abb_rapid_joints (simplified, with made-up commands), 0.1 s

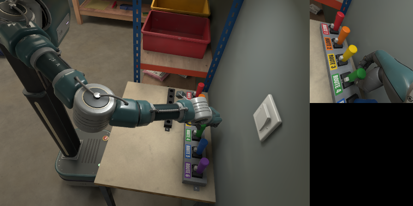R joints 71 41 -87 61 101 -39 -29, 681 -207 128, 2 2 -100, 78 63 3, 22, tips 15 25 124, 24 63 125, 6 63 124, -10 43 56, -22 42 51. Torso joints 815. Base. Camera 443 -678 786, 4 66 -75, 100 2 7
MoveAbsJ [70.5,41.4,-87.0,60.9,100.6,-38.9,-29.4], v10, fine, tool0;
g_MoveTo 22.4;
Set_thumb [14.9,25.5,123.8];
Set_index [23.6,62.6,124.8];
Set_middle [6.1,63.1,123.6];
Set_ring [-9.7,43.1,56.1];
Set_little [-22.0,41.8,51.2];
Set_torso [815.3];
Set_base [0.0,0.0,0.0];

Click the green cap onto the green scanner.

MoveAbsJ [70.8,42.0,-87.2,62.3,99.8,-39.6,-28.3], v80, fine, tool0;
g_MoveTo 7.5;
Set_thumb [19.0,58.9,111.9];
Set_index [21.3,46.9,119.4];
Set_middle [5.5,51.0,118.9];
Set_ring [-9.9,42.5,55.7];
Set_little [-21.7,41.8,51.2];
Set_torso [814.3];
Set_base [0.2,0.1,0.1];
